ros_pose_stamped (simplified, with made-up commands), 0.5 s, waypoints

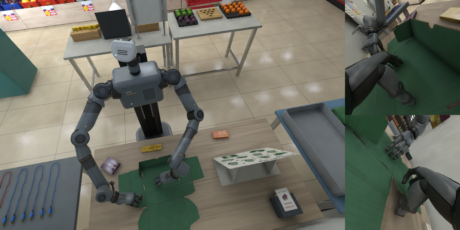R 656 -197 796, 37 26 -89, 14 93 33, 27, tips 18 17 108, 27 76 109, 6 44 75, -13 40 67. L 571 18 796, 3 -3 -100, 2 100 -3, 96, tips 17 12 121, 29 -106 123, 6 -107 124, -18 -107 121. Base. Camera 846 36 1975, -54 12 -83, 26 96 -4
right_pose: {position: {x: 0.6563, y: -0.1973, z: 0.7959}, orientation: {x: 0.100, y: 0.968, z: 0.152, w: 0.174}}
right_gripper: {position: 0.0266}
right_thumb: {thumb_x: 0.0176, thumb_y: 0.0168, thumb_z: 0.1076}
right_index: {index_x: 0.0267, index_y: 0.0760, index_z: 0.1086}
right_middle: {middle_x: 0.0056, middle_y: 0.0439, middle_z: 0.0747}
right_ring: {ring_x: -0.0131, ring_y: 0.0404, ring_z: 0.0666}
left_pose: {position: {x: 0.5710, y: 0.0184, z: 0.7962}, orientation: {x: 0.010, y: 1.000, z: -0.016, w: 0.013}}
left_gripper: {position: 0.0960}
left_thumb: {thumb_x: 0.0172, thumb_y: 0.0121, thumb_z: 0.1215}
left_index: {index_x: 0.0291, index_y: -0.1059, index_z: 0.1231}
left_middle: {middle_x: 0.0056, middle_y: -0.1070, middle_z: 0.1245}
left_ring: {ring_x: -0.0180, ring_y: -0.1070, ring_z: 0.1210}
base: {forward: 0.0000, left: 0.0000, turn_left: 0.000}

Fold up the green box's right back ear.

right_pose: {position: {x: 0.6590, y: -0.1725, z: 0.8123}, orientation: {x: 0.092, y: 0.959, z: 0.190, w: 0.187}}
right_thumb: {thumb_x: 0.0181, thumb_y: 0.0172, thumb_z: 0.1076}
right_index: {index_x: 0.0269, index_y: 0.0757, index_z: 0.1093}
right_middle: {middle_x: 0.0056, middle_y: 0.0439, middle_z: 0.0748}
right_ring: {ring_x: -0.0132, ring_y: 0.0404, ring_z: 0.0667}
left_pose: {position: {x: 0.5679, y: 0.0242, z: 0.7741}, orientation: {x: 0.010, y: 1.000, z: -0.001, w: 0.001}}
left_gripper: {position: 0.0869}
left_thumb: {thumb_x: 0.0182, thumb_y: 0.0080, thumb_z: 0.1226}
left_index: {index_x: 0.0292, index_y: -0.1059, index_z: 0.1231}
left_middle: {middle_x: 0.0056, middle_y: -0.0960, middle_z: 0.1276}
